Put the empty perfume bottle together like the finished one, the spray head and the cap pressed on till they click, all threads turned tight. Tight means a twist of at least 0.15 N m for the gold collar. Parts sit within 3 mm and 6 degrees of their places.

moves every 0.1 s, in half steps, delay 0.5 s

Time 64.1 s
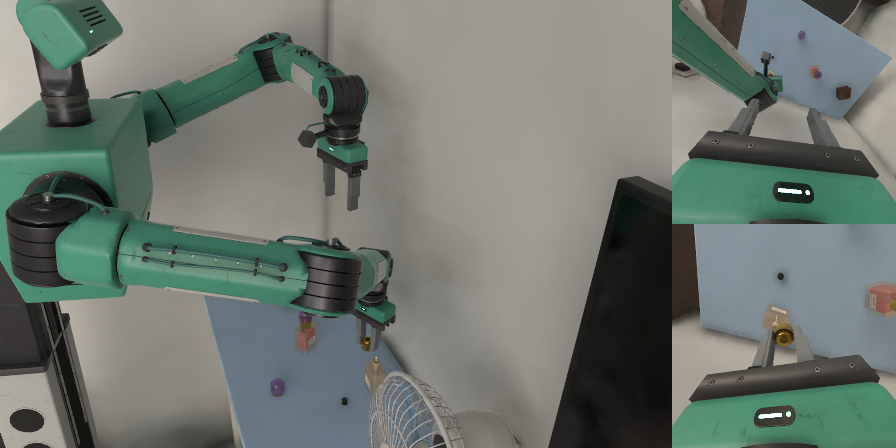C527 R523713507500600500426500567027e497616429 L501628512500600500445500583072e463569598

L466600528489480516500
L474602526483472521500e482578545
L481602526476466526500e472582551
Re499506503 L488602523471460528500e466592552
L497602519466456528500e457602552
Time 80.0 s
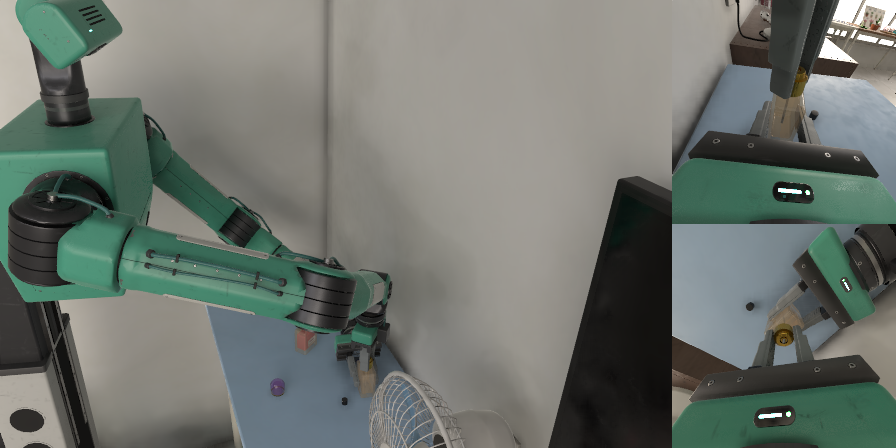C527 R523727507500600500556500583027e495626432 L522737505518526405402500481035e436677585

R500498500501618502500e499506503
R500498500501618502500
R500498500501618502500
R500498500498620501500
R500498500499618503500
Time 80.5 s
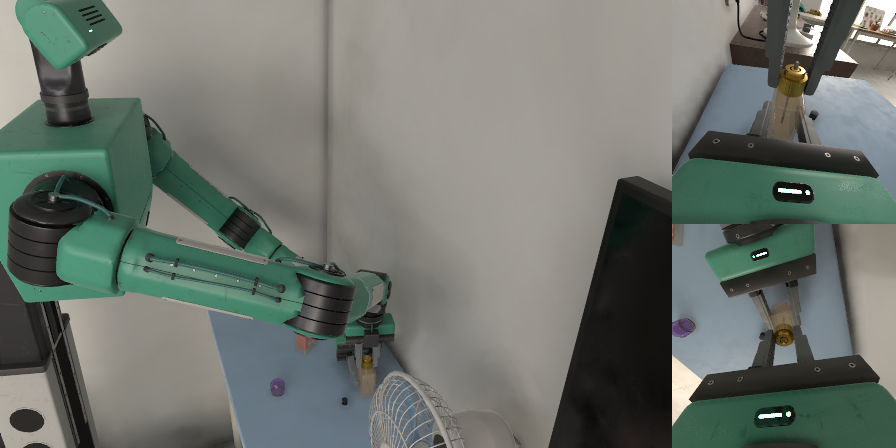C527 R523727507500600500600500490027e494628431 L522737505518526405402499481035e436677585

R500498500501618502500
R500498500500620500500
R500498500500620500500
R502498499501618502500e498508501
R501498497501618502500
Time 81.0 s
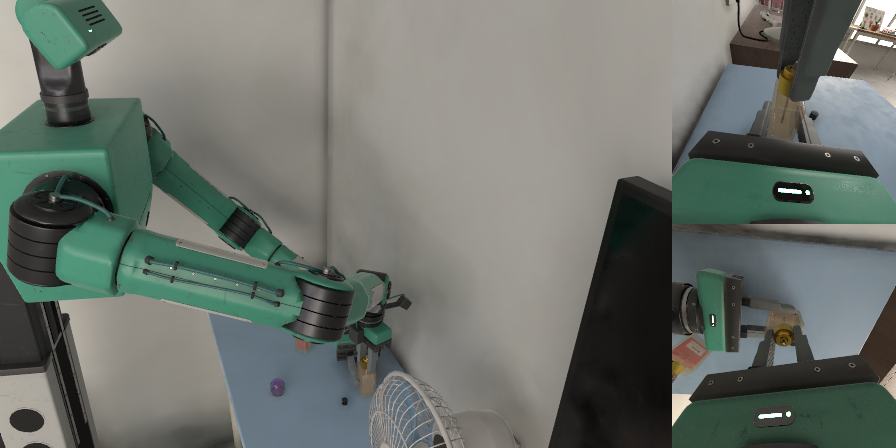C527 R523727507500600499538500408027e494630430 L522737505518526405402499481035e436677585

R501498497500620500500
R501498497498614501500
R501498497498594501500
R499498498500568500510
R499498498500538500500
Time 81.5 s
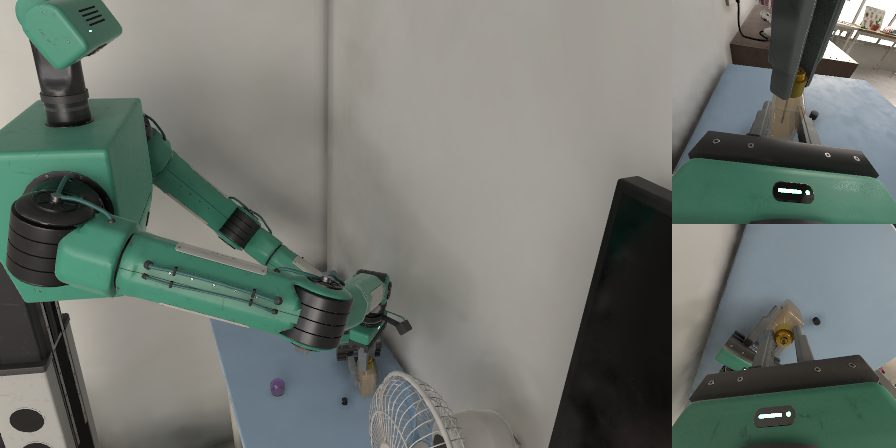C527 R522727507500600500436500423027e493632429 L522737505518526405402499481035e436677585

hold
hold
R497498499
hold
hold
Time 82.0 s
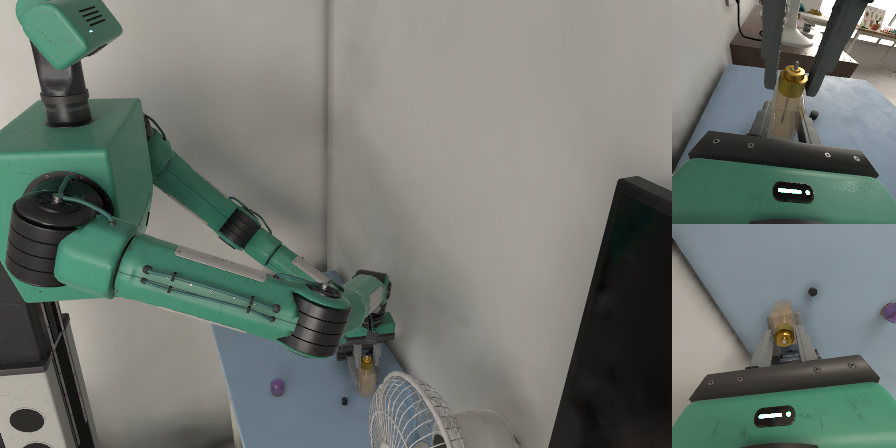C527 R523727507501600500401501486037e492634428 L522737505518526405402500481035e436677585

R499498498500452500500
R499498498502404499500
R497498499502384499500
R497498499501382497500e506488513
R498498501501382497500
R498498501502380499500
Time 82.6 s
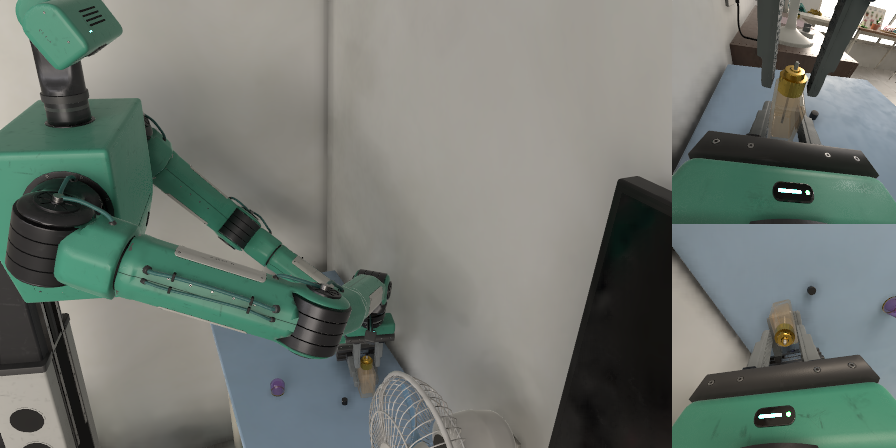C527 R523727507500600500403500474037e492634428 L522737505518526405402500481035e436677585

R497498499502382499500
R499498498501382497500
R499498498501380497500
R497498499501382497500
R497498499502382499500
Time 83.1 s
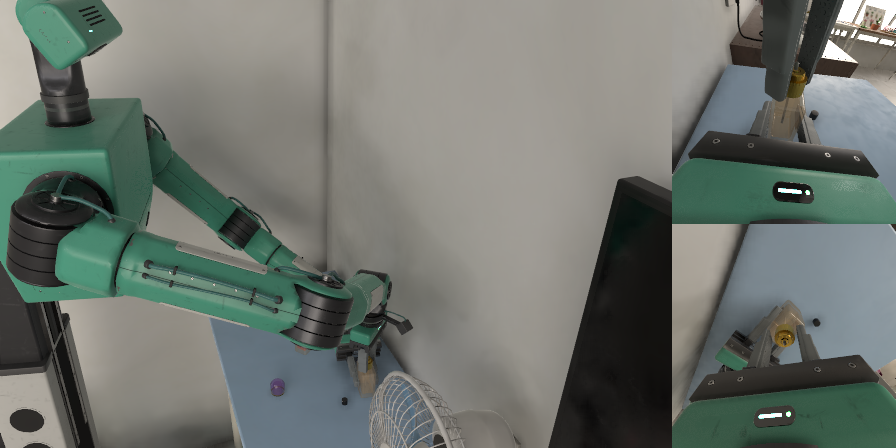C527 R523727507500600500477500403037e493631429 L522737505518526405402500481035e436677585

R497498499500382500500e503492512
R499498498499380498500
R498498501501380497500
R497498499502382499500
R499498498502382499500
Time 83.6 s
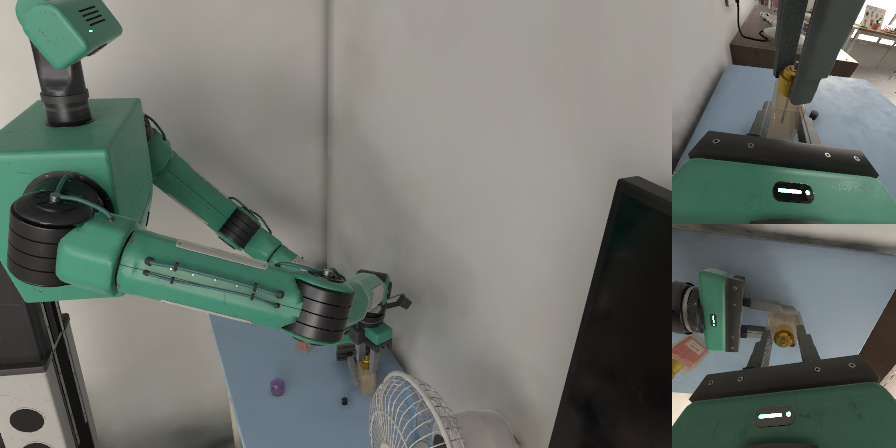C527 R523727507500600500575500433037e494629430 L522737505518526405402500481035e436677585

R499498498502380499500
R499500498502380499500
R497500499502382499500e501494508
R497498499501382497500
R497498499501382497500
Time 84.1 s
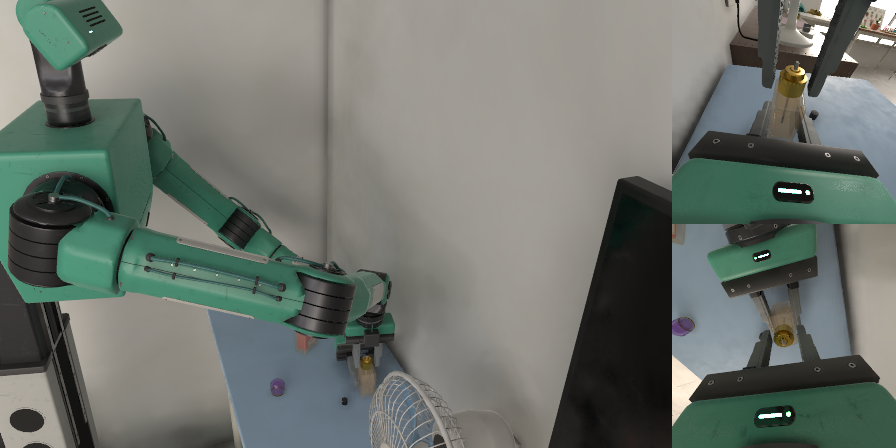C527 R523727507500600500594500534037e494627431 L522737505518526405402500481035e436677586

R497498499499382498500
R499498498500382500500
R500498500502386499500
R497498499502406499500
R497498499499432498478
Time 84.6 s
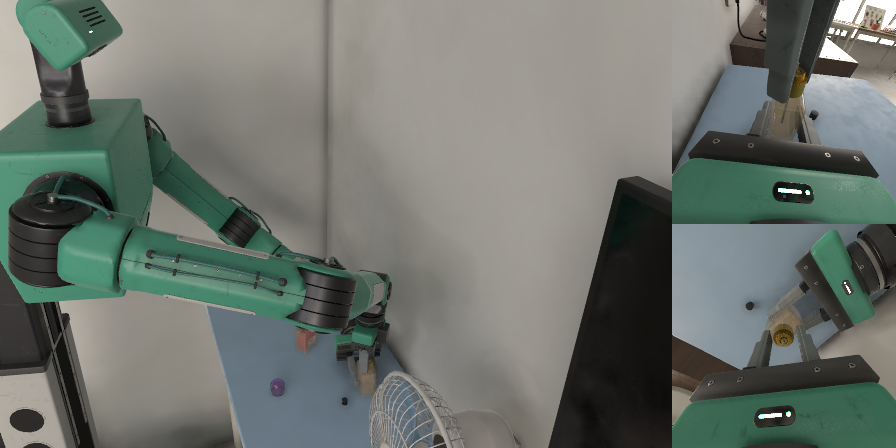C527 R523727507500600500513500599037e495625432 L522737505518526405402500481035e436677586

R499498498499464498500
R499498498500486500500
hold
hold
hold
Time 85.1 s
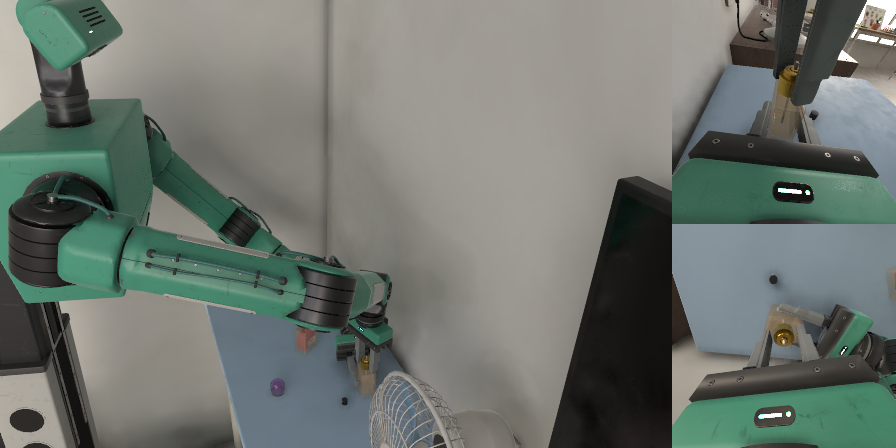C527 R523727507500600500431500572027e495625432 L522737505518526405402500481035e436677586

R499498498500548500500
R499498498500594500500
R497498499500612500500e499502503
R497498499501612502500
R497498499501614502500
R497498499499614503500
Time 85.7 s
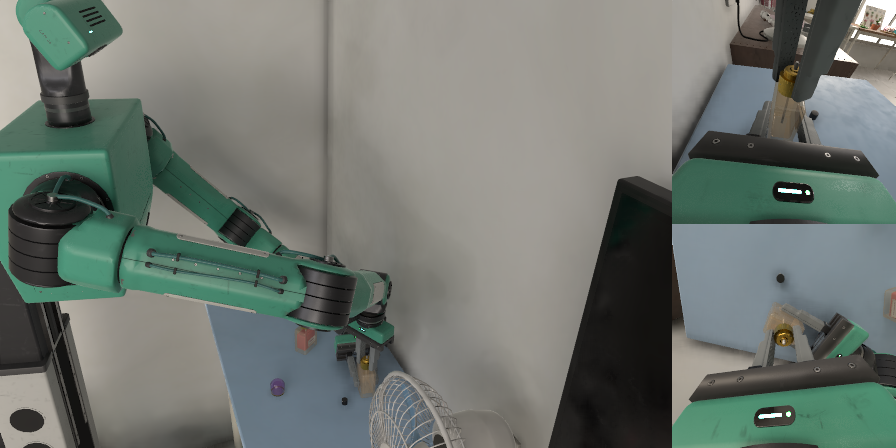C527 R523727507500600500428500570027e495625432 L522737505518526405402500481035e436677586

R498498501499612503500
R498498501498614501500
R498498501500614500500
R499498498500614500500e500506504
R500498500501612502500
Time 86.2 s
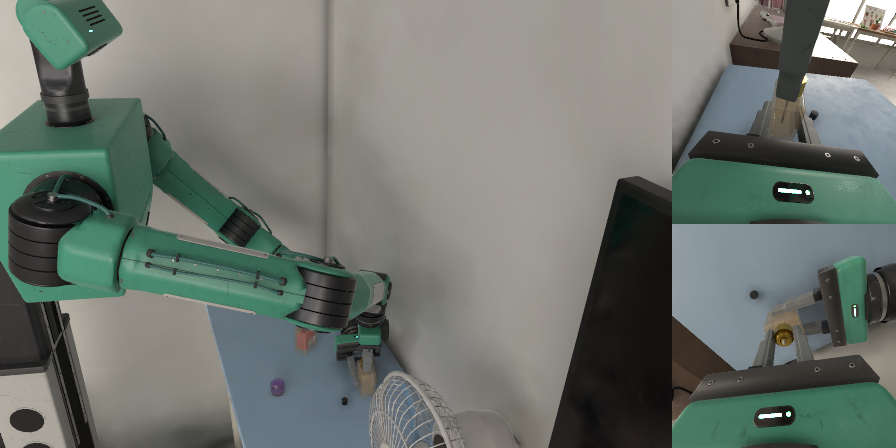C527 R523727507500600500522500598027e495626432 L522737505518526405402500481035e436677585

R500498500499614503500
R498498501499614503500
R498498501500614500500
R498498501500612500500
R500498500501614502500
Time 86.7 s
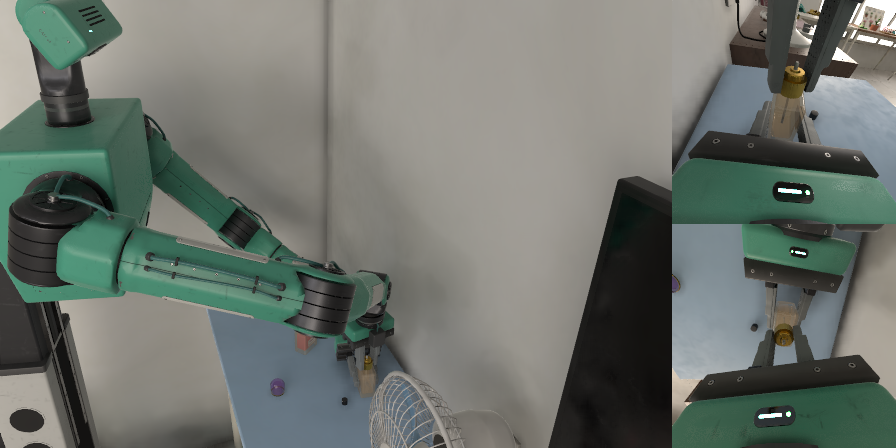C527 R523727507500600500595500531026e494627431 L522737505518526405402499481035e436677585

R500498500501614502500e499506503
R500498500501614502500
R500498500501612502500
R500498500501614502500
R500498500500612500500
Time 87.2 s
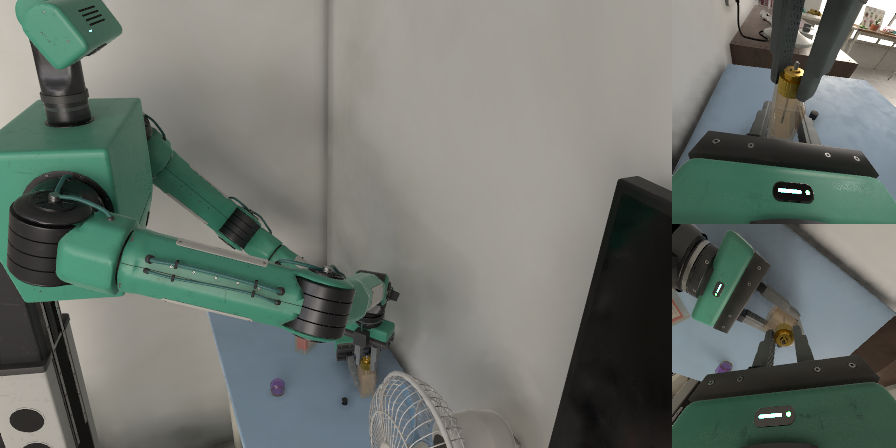C527 R523728507501600500575499434026e494629430 L522737505518526405402499481035e436677585

R500498500500612500500
R502498499501614502500
R502498499501612502500
R499498498498592501500
R499498498498566501500e500500504
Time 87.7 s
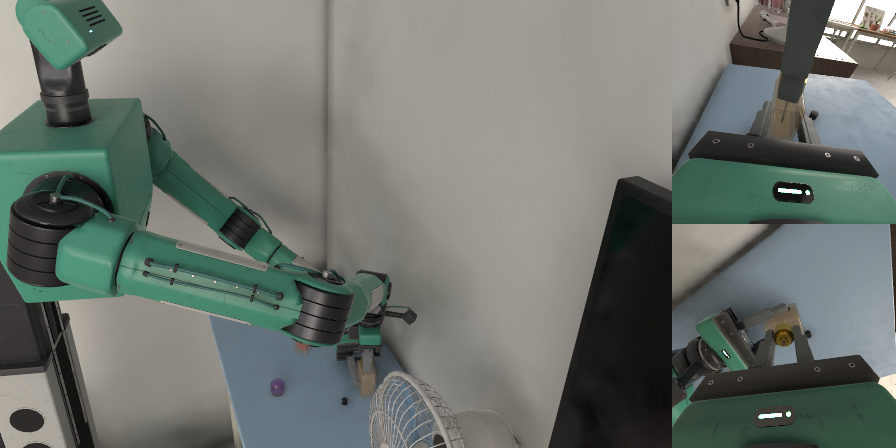C527 R522728507500600500481500402026e493631430 L522737505518526405402499481035e436677585

R499498498500536500500
hold
hold
hold
R499496498500502500514
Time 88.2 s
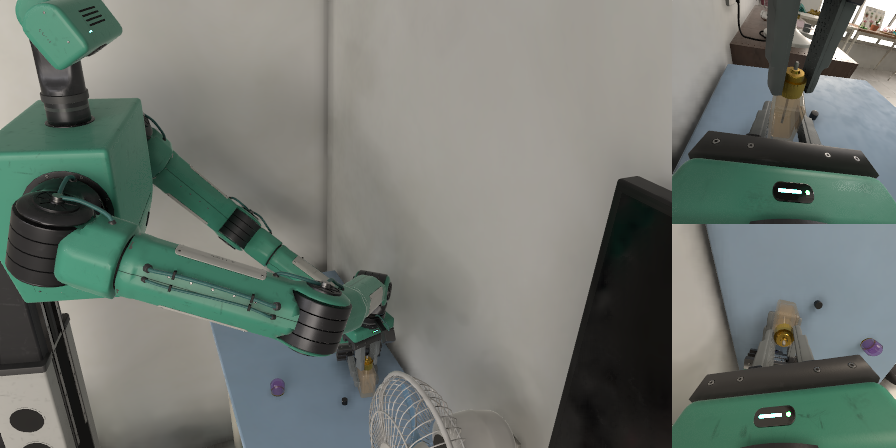C527 R522728507500600500410500456026e493633429 L522737505518526405402499481035e436677585

hold
R499498498
hold
R497490499
R497474499
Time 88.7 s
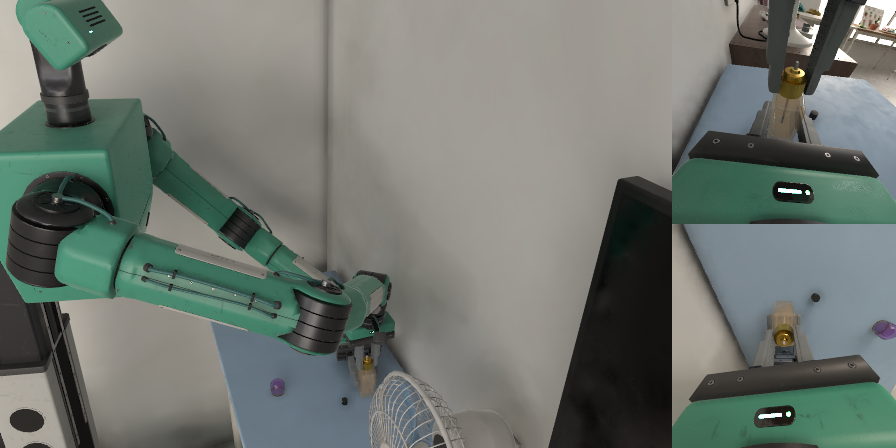C527 R523728507500600500406500465034e493633429 L522737505518526405402500482035e436677585

R499458498500498500500
R497446497500494500500
R490446491500482500500
R474464481500466500500
R466490471500450500495
R464512468500436500500
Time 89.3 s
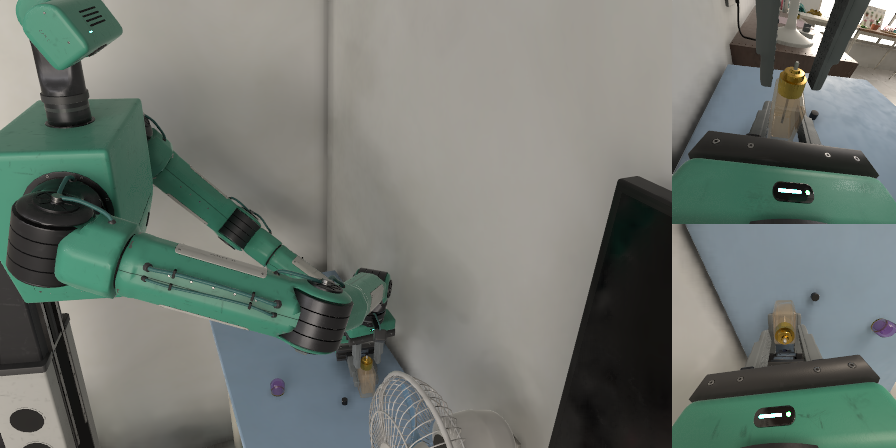C527 R523724507500600500406500465041e493630427 L522737505518526405402500481035e436677586

R467528471500428500500
R469538474502422499500
R473544479502420499500
R477546482499422498500e497512503
R484546488499428498500e498512510
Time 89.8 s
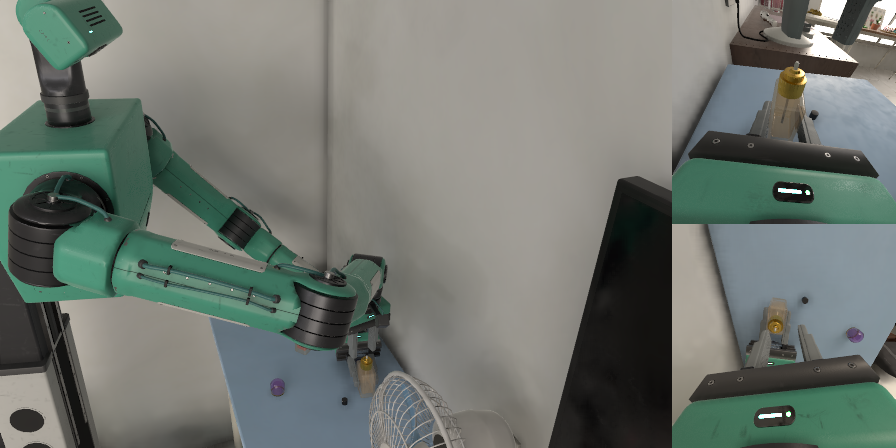C527 R518716503500600500420500440036e494625420 L522737505518526405402500481035e436677586

R488550492502436499500e496516511
R491548493502450499500e494522511
R494540496500466500500
R497526499500482500500
hold
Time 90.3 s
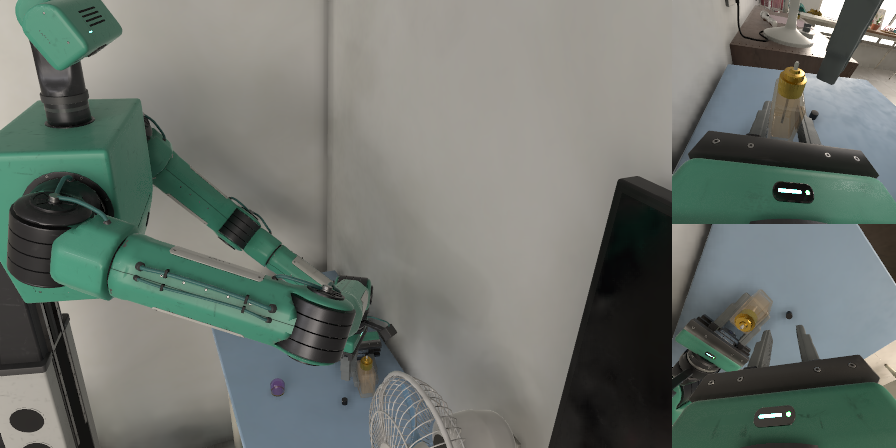C527 R511727497500600500479500402036e493628418 L522737505518526405402500481035e436677586

hold
R497498499
hold
hold
hold
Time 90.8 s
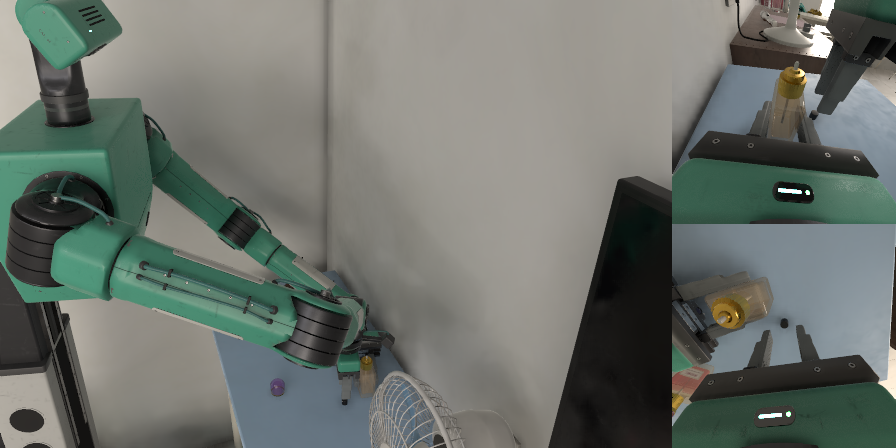C527 R510738496500600500513500401036e492633420 L522737505518526405402500481035e436677585

hold
R501510497
R502522495
R501530497
R499530498500500500491
R497524499
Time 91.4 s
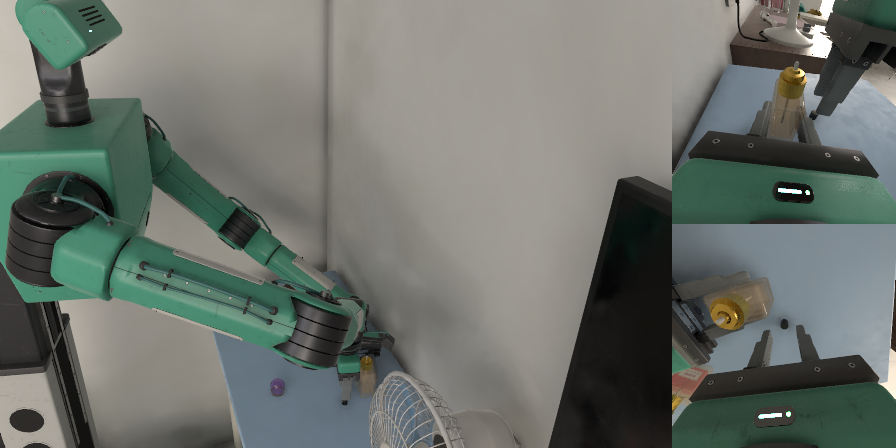C527 R510738496500600500512500401036e492633420 L522737505518526405402500481035e436677585

R499516498
R500506500
hold
hold
R497498499499500498482
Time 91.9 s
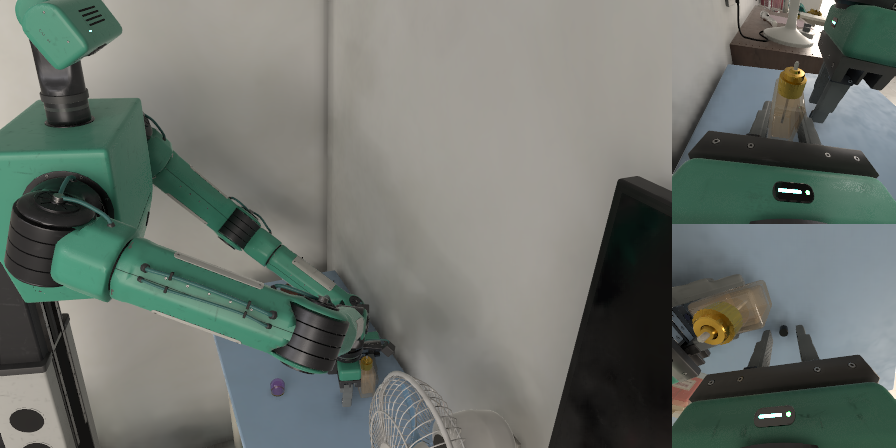C527 R510744496499600500512500401027e491637422 L522737505518526405402500481035e436677585

hold
hold
hold
hold
R500498500502500499495
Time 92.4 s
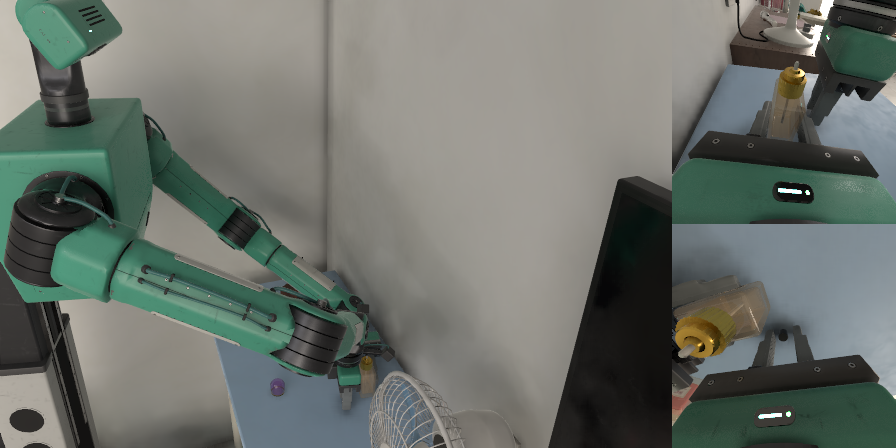C527 R510746496500600500512500401023e491638422 L522737505518526405402500481035e436677585

R500498500502500499504
hold
hold
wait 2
R497486499
R497468499
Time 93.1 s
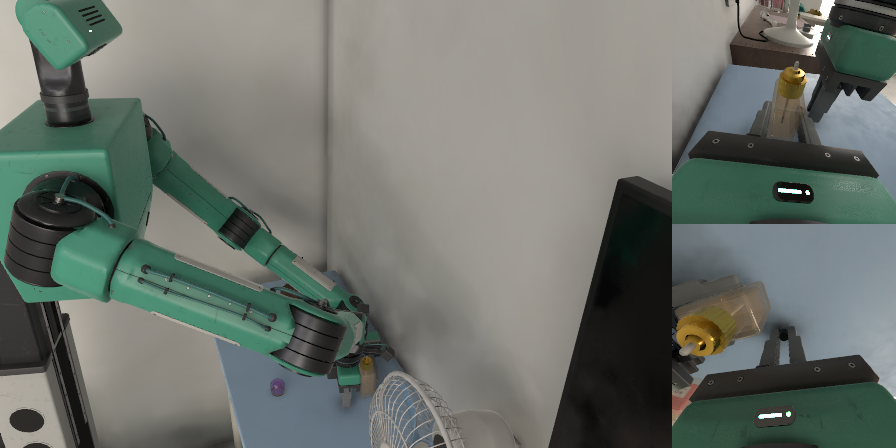C527 R510746496501600500512500401013e491638422 L522737505518526405402500481035e436677585

R503444501500508500500
R509424505499516503500
R518410516499526503500
R526406526500532500500e516454511
R536412532500534500500e514454518
R538424536500534500500
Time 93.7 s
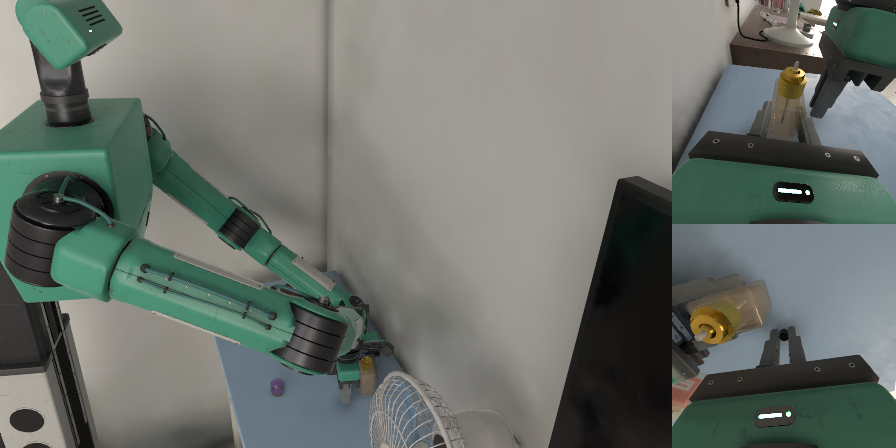C527 R510740496501600501510500401013e492634420 L522737505518526405402500481035e436677585

R537444534498530501500
R530466528498524501500
R518492516500514500500
R506512504
R499514498
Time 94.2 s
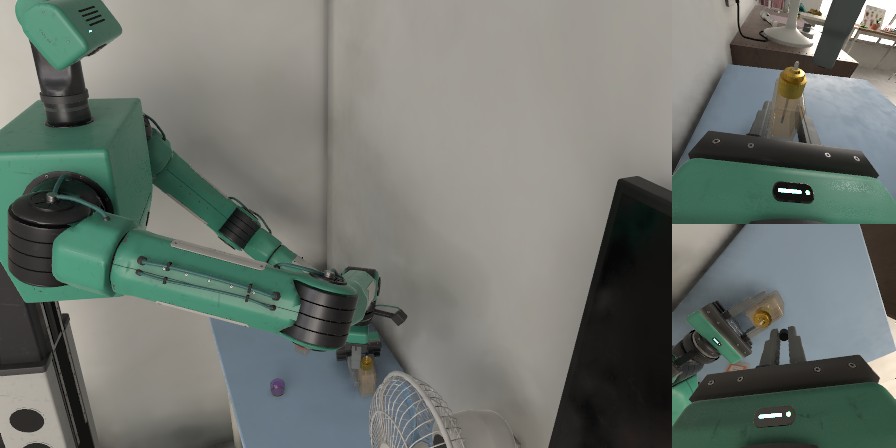C527 R518717503500600501482501402013e495622422 L522737505518526405402500481035e436677586

hold
hold
hold
hold
hold
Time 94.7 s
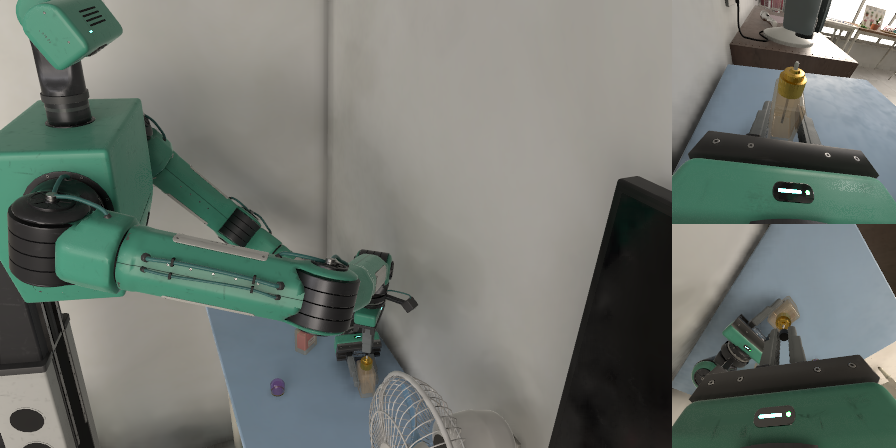C527 R523715507500600500471500404013e495623426 L522737505518526405402500481035e436677586

hold
R498506501
R497514503500502500500
R496518502
R498518501
R499512498
R499506498
R499502498
hold
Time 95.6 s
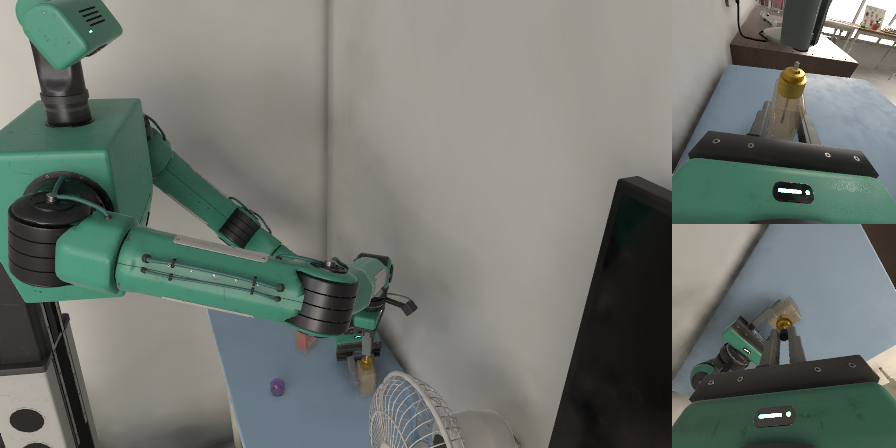C527 R523718507500600500470500405013e495624428 L522737505518526405402500481035e436677586

hold
hold
hold
R497498499
R497496499
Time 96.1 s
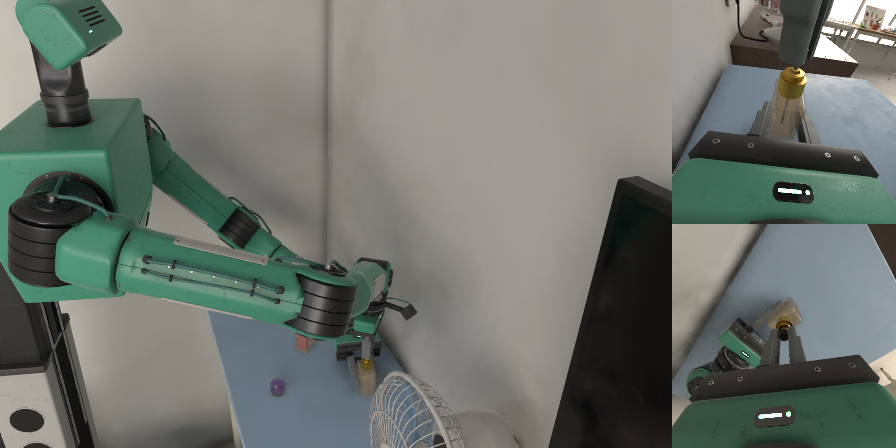C527 R523720507500600500470500405013e495625428 L522737505518526405402500481035e436677585

hold
R499496498500500500510
R499496498500500500505
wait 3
R497488499
R499476498
R499480498
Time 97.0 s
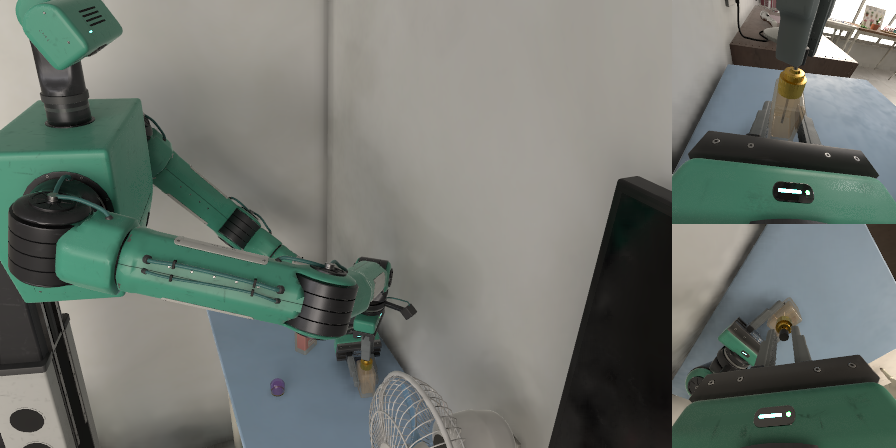C527 R523719507500600500470500405018e495625428 L522737505518526405402500481035e436677586

R497492497
hold
hold
R497500499500500500488
hold
hold
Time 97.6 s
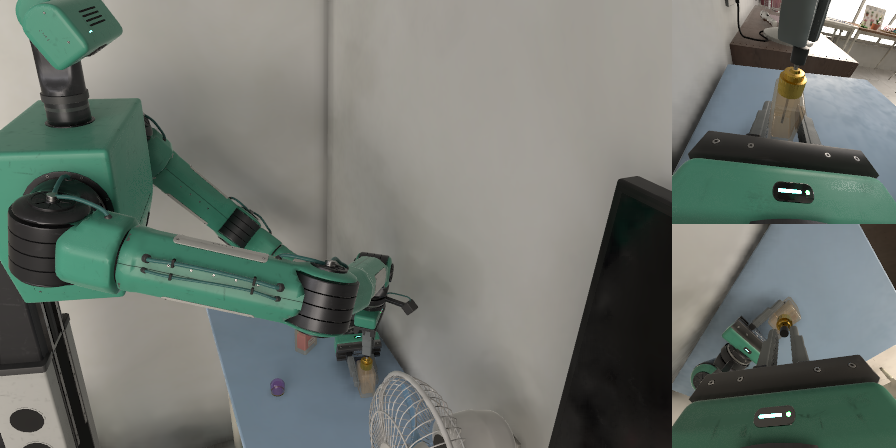C527 R523716507500600500470500405018e495623427 L522737505518526405402500481035e436677586

hold
hold
R500504500
R500510500
R497514499
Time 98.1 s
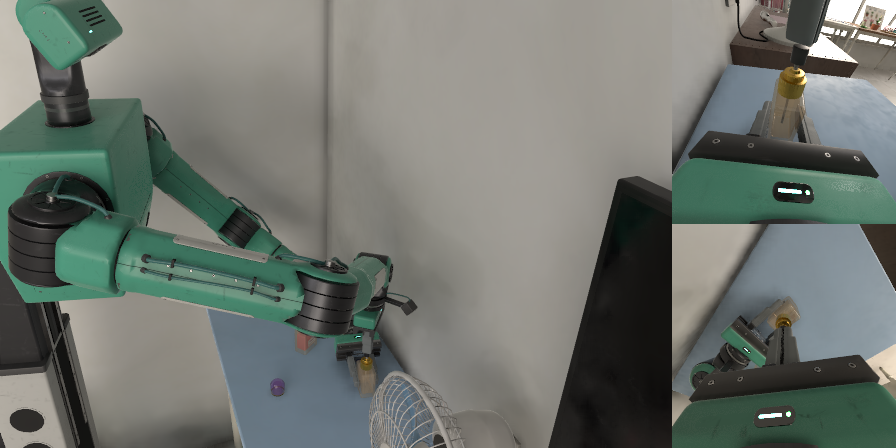C527 R523716507500600500470500405002e495623427 L522737505518526405402500481035e436677586

R497516499
R497520499
R497526499
R497526499
R497526499
R497524499
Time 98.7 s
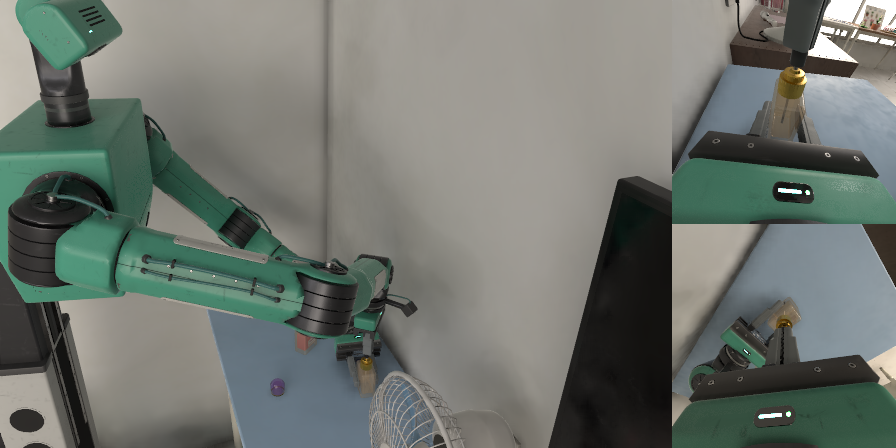C527 R523718507500600500470500405002e495624427 L522737505518526405402500481035e436677585

hold
hold
R497508499
R495492498
R484476498502500499500
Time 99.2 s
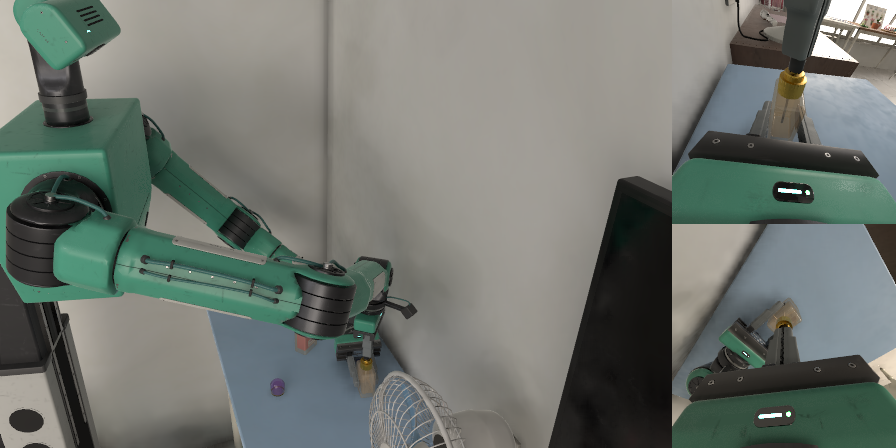C527 R523719507500600500470500405002e495625428 L522737505518526405402500481036e436677585

R468464497502500499540
R439470494500500500540
R414486494500500500540
R399500494500500500520
R393508494e499502492
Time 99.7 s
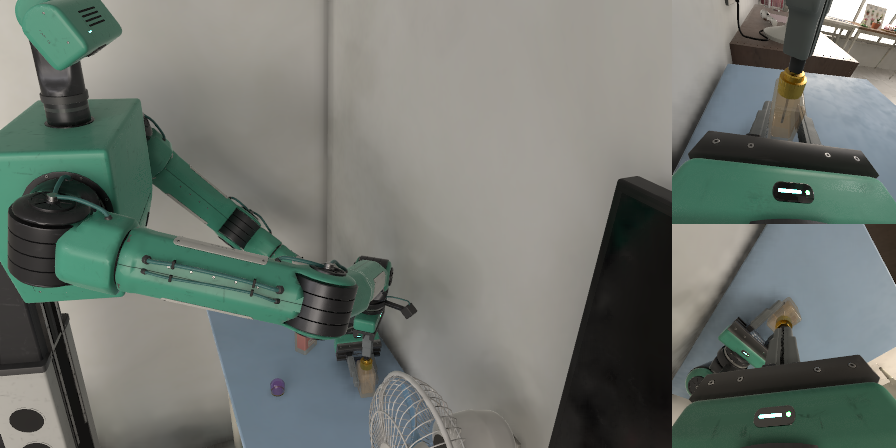C527 R522717507500600500470500405002e495624427 L522737505518526405402500481035e436677586

R395518494
R395524494
R395536494
R402544495
R420552496
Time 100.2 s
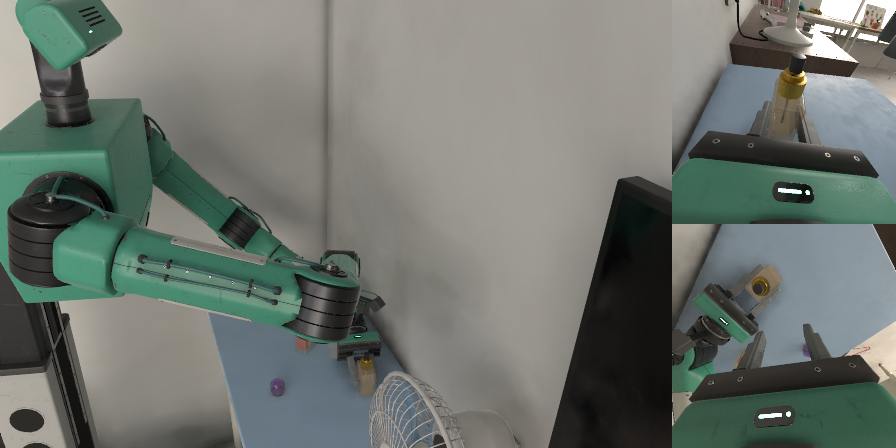C527 R500715506500600500470500405056e495622421 L522737505518526405402500481035e436677586

R439554496e488540518
R464546498
R485534500
R496518500
hold
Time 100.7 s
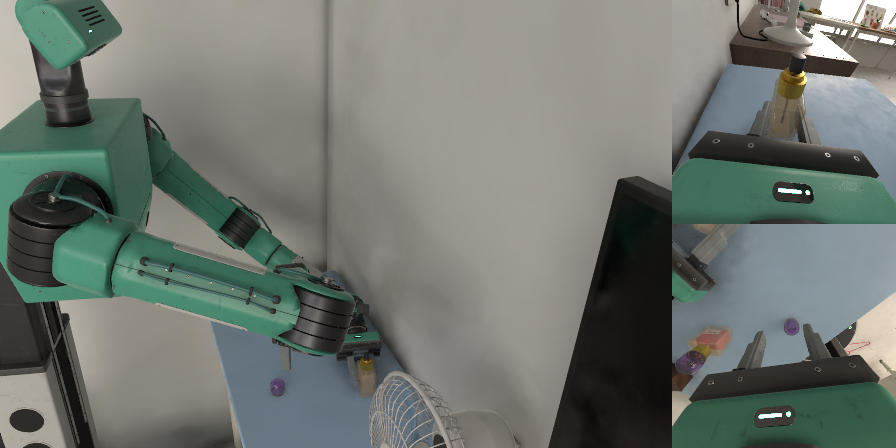C527 R475725505500600500470500405056e493631423 L522737505518526405402500481035e436677585

R499500498
hold
hold
hold
hold
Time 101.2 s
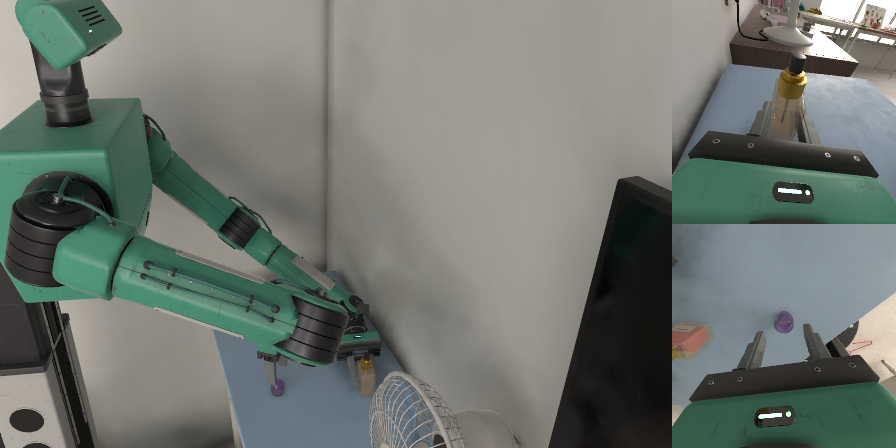C527 R470733505500600500470500404056e491636425 L522737505518526405402500481035e436677586

R499516498
R501532497
R499546498
R498548501500500500491
R498540501e492520512
R500524500
R499510498
hold
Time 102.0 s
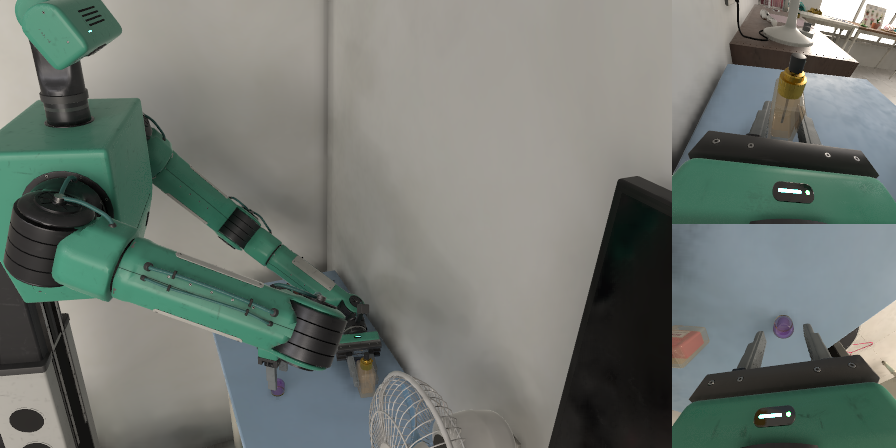C527 R471739504500600500470500404056e490640426 L522737505518526405402500481035e436677586

hold
R500498500500500500473
hold
hold
R497498499
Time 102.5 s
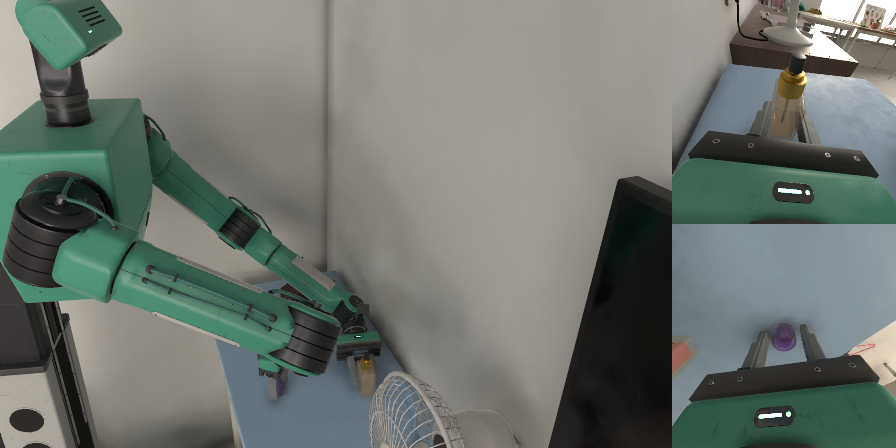C527 R470745504500600500471500404047e489643427 L522737505518526405402500481035e436677586

hold
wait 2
R499484498
R501464497
R511438500
R524420500e520448487
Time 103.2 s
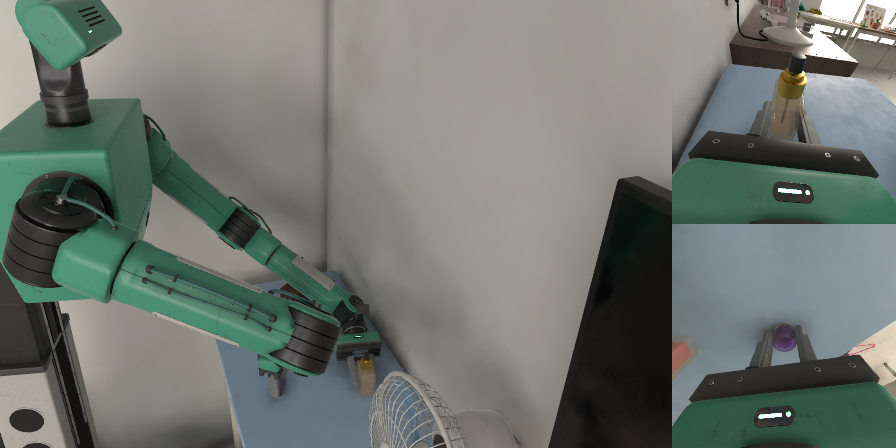C527 R471745505500600500471500404032e489643427 L522737505518526405402500481035e436677586

R548414501e522436486
R568418501500500500500
R582426503
R591434504
R596446504
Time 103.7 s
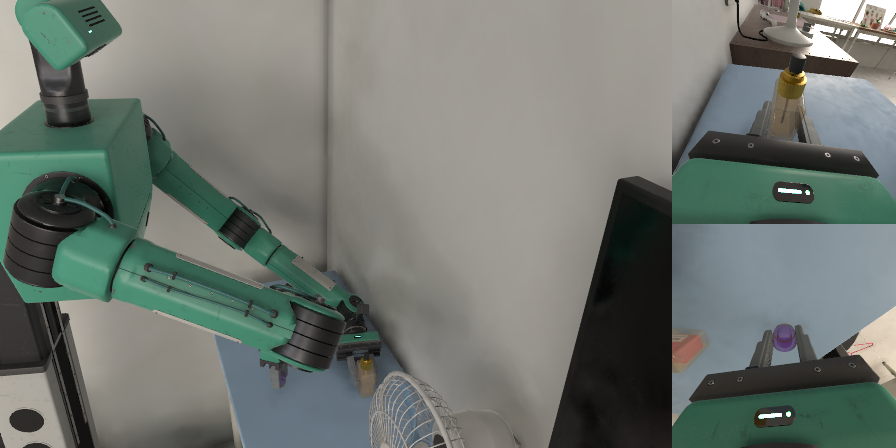C527 R473733505500600500470500404032e492636425 L522737505518526405402500481035e436677586

R600454504
R605462505e506474508
R605470505e505480517
R593488503
R575504502
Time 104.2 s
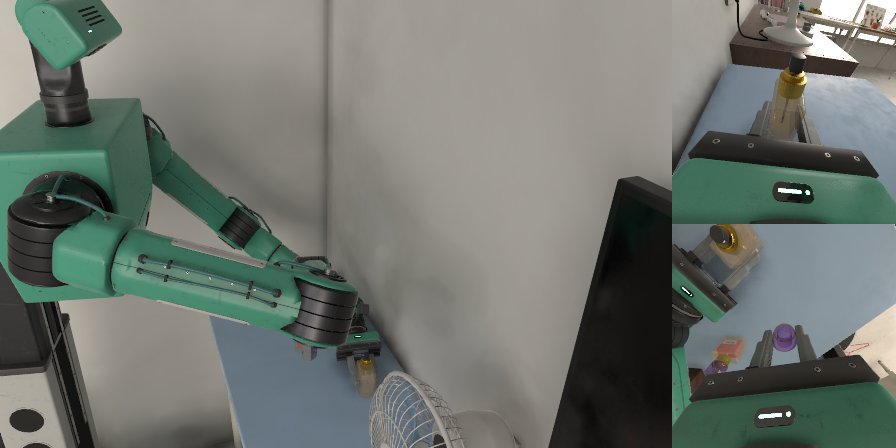C527 R495715506500600500470500405032e495622421 L522737505518526405402500481035e436677586

R542518501
R516524502
R502518499
R497506499
hold
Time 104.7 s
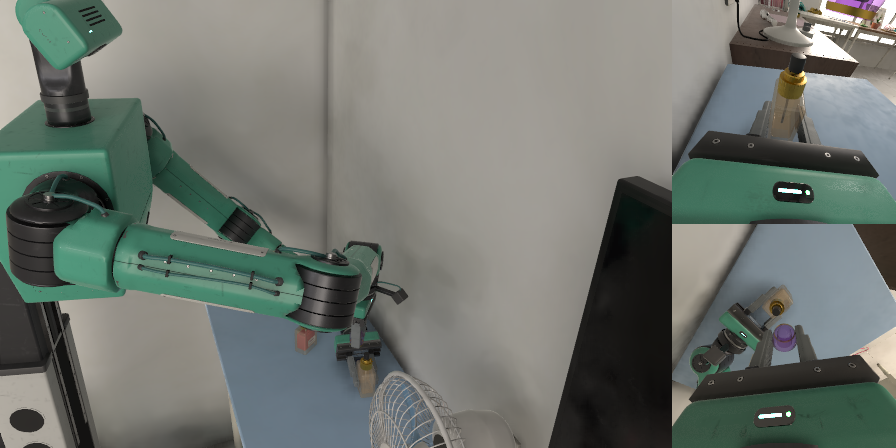C527 R521710507499600500470500405032e496619425 L522737505518526405402500481035e436677586

hold
hold
hold
hold
R500508500
R501518502
